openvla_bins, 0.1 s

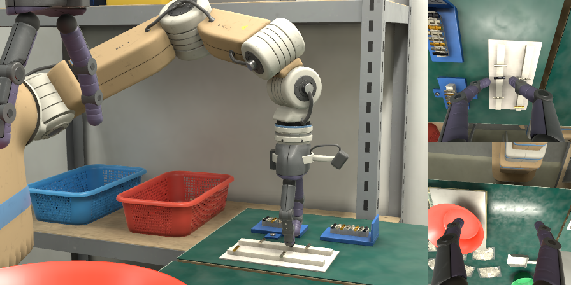R -149 -20 617, 0 99 16, 36 -15 92, 126, tips 0 -74 146, 0 74 147. L 127 145 1083, 1 99 16, -31 16 -94, 33, tips 0 25 146, 0 -24 147. Base. Camera 355, -1 -99 -16

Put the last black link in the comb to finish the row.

128 128 128 128 128 128 255 128 128 128 128 128 128 128 131 128 128 128 128 66 128 128 128 128 128 128 128 128 128
